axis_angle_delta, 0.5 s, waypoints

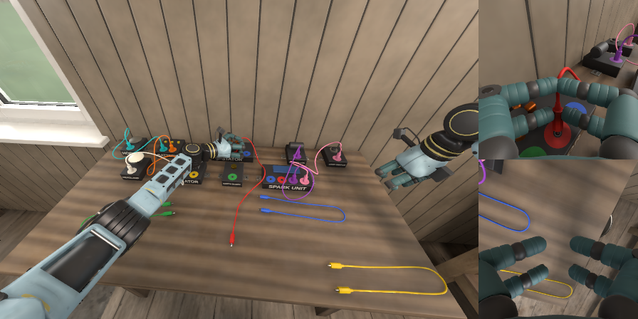R 488 -380 147, 17 6 -98, 34 -94 0, 22, tips 19 -19 109, 19 19 109, -19 19 109, -19 -19 109. L 729 40 74, 62 -76 -17, -78 -63 0, 0, tips 19 5 107, 19 -6 108, -19 -11 106, -19 10 106. Base. Camera 135 5 527, 73 6 -68, 8 -100 0

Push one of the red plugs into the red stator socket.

right position: 0.0 0.0 0.0; rotation: -0.88 0.48 -0.05 0.1; gripper: 2.2; thumb: 0.0 0.0 0.0; index: 0.0 0.0 0.0; middle: 0.0 0.0 0.0; ring: 0.0 0.0 0.0
left position: -0.8 0.9 -1.8; rotation: -0.01 0.97 0.26 0.2; thumb: 0.0 -1.4 -1.5; index: 0.0 2.1 -2.5; middle: 0.0 2.0 -1.9; ring: 0.0 -2.0 -1.9
base: 0.0 0.0 0.0
